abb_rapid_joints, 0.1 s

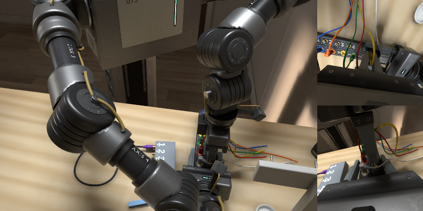R joints 84 10 -124 55 -13 92 -136, 499 -29 34, -77 60 -24, 61 79 1, 60. L joints 111 -7 -116 85 -63 23 55, 512 -24 61, 0 0 -100, 79 -61 0, 11. Torso joints 600. Base. Camera 798 -320 586, -65 33 -68, 46 89 0
T_ROB_R: MoveAbsJ [84.4,9.7,-124.4,54.6,-12.6,91.5,-136.3], vmax, fine, tool0;
T_ROB_R: g_MoveTo 59.8;
T_ROB_L: MoveAbsJ [110.8,-6.9,-115.9,85.1,-63.3,22.9,54.9], vmax, fine, tool0;
T_ROB_L: g_MoveTo 10.6;
Set_torso [599.6];
Set_base [0.0,0.0,0.0];

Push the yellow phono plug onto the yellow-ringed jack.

T_ROB_R: MoveAbsJ [83.9,9.3,-124.8,53.8,-12.5,91.8,-136.3], vmax, fine, tool0;
T_ROB_R: g_MoveTo 49.8;
T_ROB_L: MoveAbsJ [110.7,-7.0,-116.1,84.5,-63.3,23.2,54.4], vmax, fine, tool0;
T_ROB_L: g_MoveTo 0.0;
